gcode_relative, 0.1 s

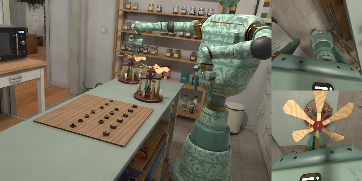R 380 -605 230, 0 0 -100, 81 -59 0, 14. L 298 163 160, -1 0 -100, 0 -100 0, 110. Base. Camera 1131 1084 504, -41 -86 -30, -91 40 10

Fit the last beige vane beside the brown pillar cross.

T1 G91 G1 X0.1 Y-0.9 Z-0.2 A0.0 B0.0 C-3.9 S14.4
